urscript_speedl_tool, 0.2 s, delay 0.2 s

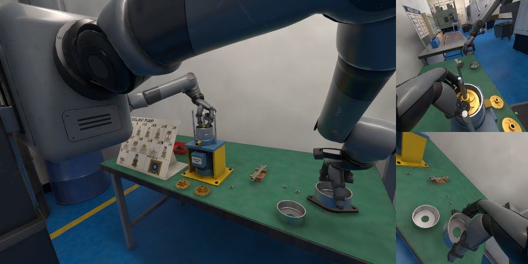R 351 329 452, 0 100 0, 32 0 95, 81, tips 16 -3 125, 28 94 125, 6 95 125, -13 42 57. L 16 209 848, -18 91 -37, -90 0 44, 10, tips 17 -28 124, 25 -64 125, 6 -45 63, -14 -43 56. Base. Camera 456, -2 27 96, 100 8 0

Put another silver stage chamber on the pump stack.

speedl(in_tool([0.086, 0.041, -0.215, 0.04, 0.02, 0.12]), a=5) # right
rq_move(79) # right
set_thumb([0.000, 0.000, 0.000]) # right
set_index([0.000, 0.000, 0.000]) # right
set_middle([0.000, 0.000, 0.000]) # right
set_ring([0.000, 0.000, 0.000]) # right
speedl(in_tool([0.077, 0.001, -0.166, 0.00, 0.00, 0.00]), a=5) # left
rq_move(224) # left
set_thumb([0.000, 0.000, 0.000]) # left
set_index([0.000, 0.000, 0.000]) # left
set_middle([0.000, -0.004, 0.022]) # left
set_ring([0.000, 0.000, 0.015]) # left
set_base([0.000, 0.000, 0.00])
